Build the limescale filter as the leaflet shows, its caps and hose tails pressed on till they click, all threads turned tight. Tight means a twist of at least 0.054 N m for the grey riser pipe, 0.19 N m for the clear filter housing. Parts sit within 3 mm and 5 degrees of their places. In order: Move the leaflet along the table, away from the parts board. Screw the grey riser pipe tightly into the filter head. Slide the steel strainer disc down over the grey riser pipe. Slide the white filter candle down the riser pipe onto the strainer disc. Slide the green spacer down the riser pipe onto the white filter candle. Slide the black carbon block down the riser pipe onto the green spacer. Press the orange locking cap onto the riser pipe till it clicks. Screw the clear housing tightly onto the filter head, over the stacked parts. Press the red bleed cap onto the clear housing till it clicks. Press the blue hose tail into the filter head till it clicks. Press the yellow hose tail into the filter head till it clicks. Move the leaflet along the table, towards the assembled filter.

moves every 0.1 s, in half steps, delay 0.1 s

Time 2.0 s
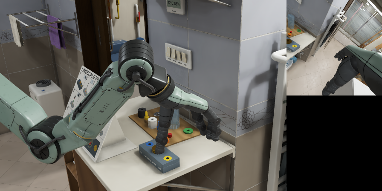C522 R517604435500600500587500549115t519487648i527625649m505626650r484626645e434603442

hold
R500496500
R500486500e500486500
R500472500e500472500
R499460502e500462500
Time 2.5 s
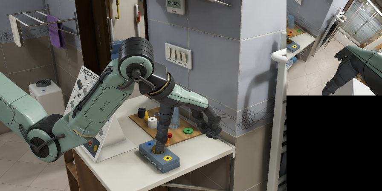C522 R517602435500600500587500549115t519487648i527625649m505626650r484626645e434602442

R499452502e503456499
R500450500e503454499
R500454500e501456498
R500458500e500458500
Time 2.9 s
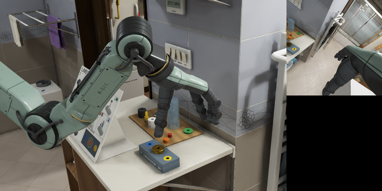C522 R517592435500600500587500549115t519487648i527625649m505626650r484626645e435592442

R500460500e500460500
R500460500e500462500
R500464500e500464500
R500464500e499464502
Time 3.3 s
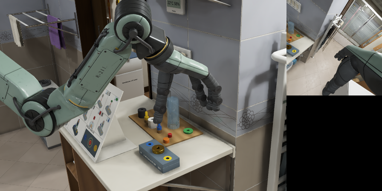C522 R517583435500600500587500549115t519487648i527625649m505626650r484626645e435583442

R499462502e499462502
R499460502e499460502
R498460499e500460500
R498462499e500462500
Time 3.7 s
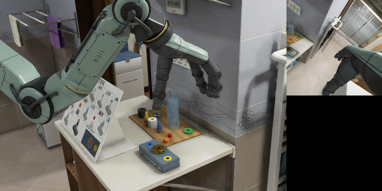C522 R517574435500600500587500549115t519487648i527625649m505626650r484626645e435575442

R500472500e496466502
R500486500e495480504
hold
hold
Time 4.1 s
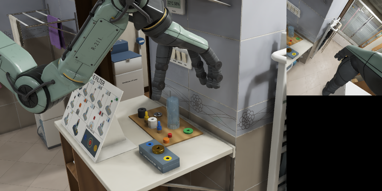C522 R517569435500600500587500549115t519487648i527625649m505626650r484626645e434568443

R502498501
hold
hold
B504500500
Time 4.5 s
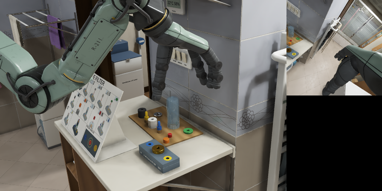C522 R517569435500600500587500549115t519487648i527625649m505626650r484626645e434568443

B515500500
B530500500
B541500500
B547500501
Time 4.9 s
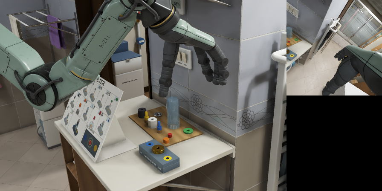C522 R521568437501600500587499549115t519487648i527625649m505626650r484626645e440568446

B548500501
B543500501
B533500500
B518500500
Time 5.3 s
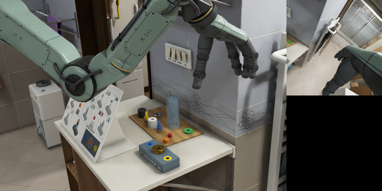C522 R543570450500600500587500549115t519487648i527625649m505626650r484626645e457568456

hold
hold
hold
hold
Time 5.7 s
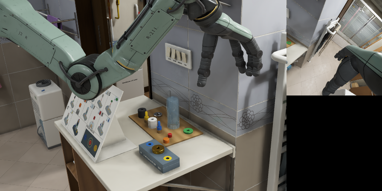C522 R544569450500600500587500549115t519487648i527625649m505626650r484626645e461568458

hold
hold
Rr500499500
Ri501500500m501500500r500479501
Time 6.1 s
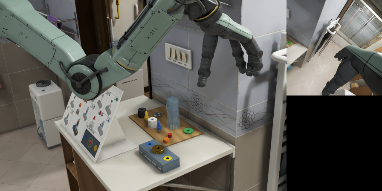C522 R545569451500600500587500549115t519487648i527625649m505626650r484626645e461568458

Ri503500500m502500500r500444487
Rm503500500r502427452
Rr503450440
Rr502480455
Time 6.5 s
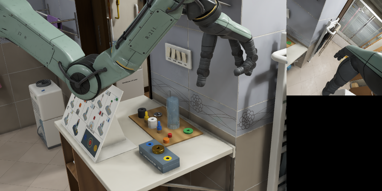C522 R544569450500600500587500549115t519487647i530625649m507626650r484567629e461568458

Rr501497482
Rr501499492
R499502502t500501500i500496501m500499500r500501495
R504520515t500505501i500493501m500495500
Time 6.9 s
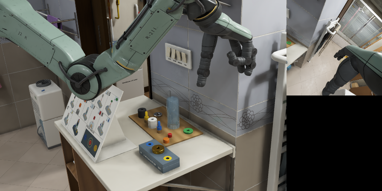C522 R544569450500600500587500549115t519487647i530625649m508626650r487548582e461568458

R510544533t500508501i500490501m500492500
R503558557t500510501i501490500m500490500
R491560575t500510500i501490499m500489500
R477552586500502500500t500510500i500490500m500489500
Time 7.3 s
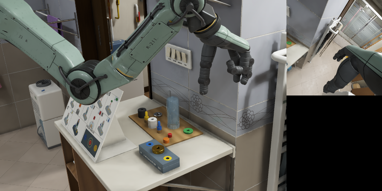C522 R545579459500600500587500549098t520497649i531612650m508616650r486549580e459573463

R467542591t500510500i500490500m500489500
R459536591t500511500i500490500m500489500
R455530590500500500500t500511500i500489500m500489500
R452524591t500510500i500489500m500489500
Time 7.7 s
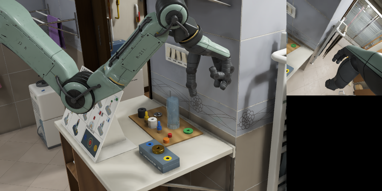C522 R538588479500600500588500548071t520510649i531599650m508602650r486549580e451585475

R449520591t500510500i500489500m500489500
R448518590t500510500i500495500m500489500
R446516589502502501500t500509500i500495500m500495500
R444514588t500508500i500496500m500495500
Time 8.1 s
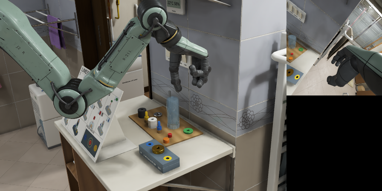C522 R528592497500600499588500548049t520521649i531588650m508589650r486549580e441594485

R444514588t500503500m500497500
R444514588t500502500i500498500m500498500
R444512588t501515497i499492498m500492498r500500497
R446512589t500502500i500498500m500499500r500500499
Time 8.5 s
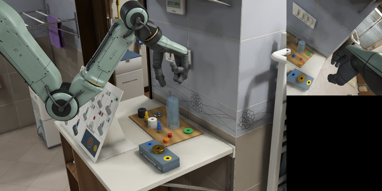C522 R514596518500600500588500547037t520528649i531584650m508584650r486549580e431600494

R446512589t500498500i500501500
R444512588r500500502
R443514587i500502500r500500501
R443514587
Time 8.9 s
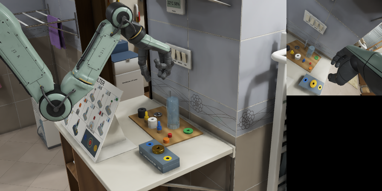C522 R502598538500600500588500547035t520529648i531583650m508583650r486549580e422603502

R443512587500502500500
R441512586
R439512585502498501500
R439514582
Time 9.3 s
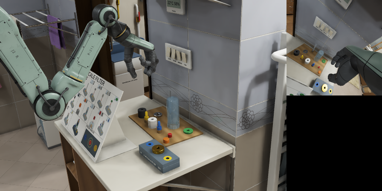C522 R491601555500600499589500546035t520529648i530583650m508583650r486549580e414605508

R437514581
R434512581
R431512579500498500500
R429512578500496500500
